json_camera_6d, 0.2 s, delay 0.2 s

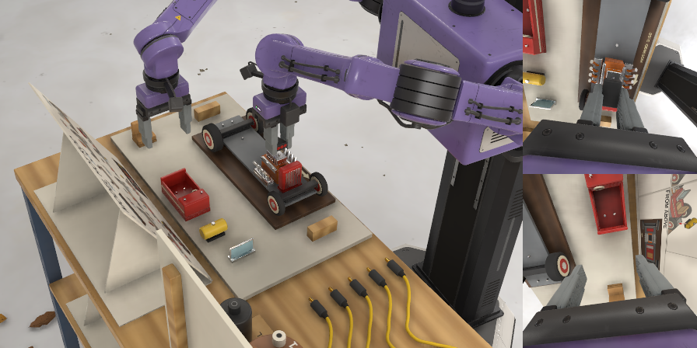R -195 -84 1609, -1 75 66, -83 36 -42, 78. L 35 -61 1569, 0 74 67, 84 -36 41, 25. Base. Camera 1914, 0 -75 -67
{"right": {"position": [-0.195, -0.084, 1.609], "rotation": [0.554, 0.556, -0.620, -0.832, 0.361, -0.421], "gripper": 0.078}, "left": {"position": [0.035, -0.061, 1.569], "rotation": [-0.542, -0.562, 0.624, 0.840, -0.360, 0.406], "gripper": 0.025}, "base": [0.000, 0.000, 0.000]}

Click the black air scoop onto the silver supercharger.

{"right": {"position": [-0.195, -0.084, 1.609], "rotation": [0.554, 0.556, -0.620, -0.832, 0.361, -0.421], "gripper": 0.078}, "left": {"position": [0.036, -0.061, 1.570], "rotation": [-0.543, -0.562, 0.624, 0.840, -0.361, 0.406], "gripper": 0.000}, "base": [0.000, 0.000, 0.000]}
